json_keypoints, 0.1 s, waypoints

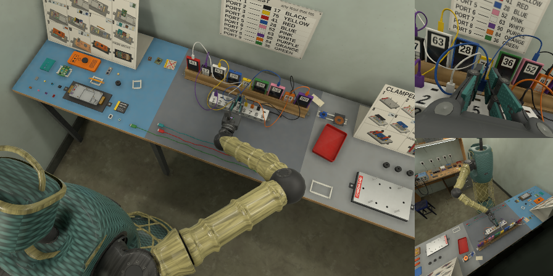R 906 -133 901, 99 16 0, 16 -99 0, 15. Base. Camera 182 -372 2242, 33 19 -93, 51 -86 0
{"arm": {"points": [787.5, -152.6, 901.1, 903.0, -115.7, 900.9, 908.7, -150.3, 900.8]}, "base": [0.0, 0.0, 0.000]}

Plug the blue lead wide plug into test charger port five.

{"arm": {"points": [786.6, -155.1, 886.8, 903.3, -125.3, 884.8, 906.6, -145.0, 884.6]}, "base": [-0.1, 0.0, -0.001]}
